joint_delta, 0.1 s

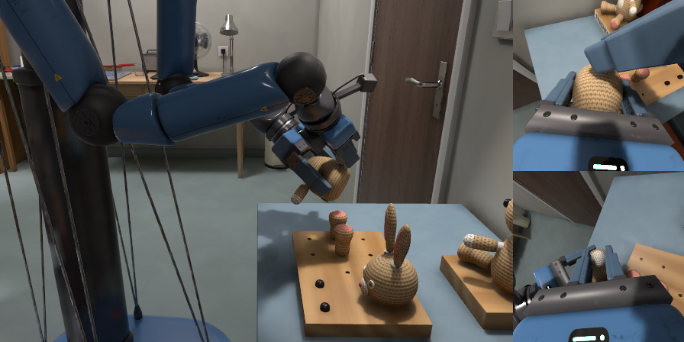R joints -28 20 88 38 -81 152, 511 165 950, 6 72 -69, 87 -38 -32, 26. L joints -16 -18 118 -21 -52 -157, 487 167 894, 78 8 -62, 5 -100 -6, 79. Torso joints 705. Base. Camera 794 -542 1188, -53 78 -34, 83 56 0

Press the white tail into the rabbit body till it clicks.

R499498491501509495474 L499500501500501500490 B500500500
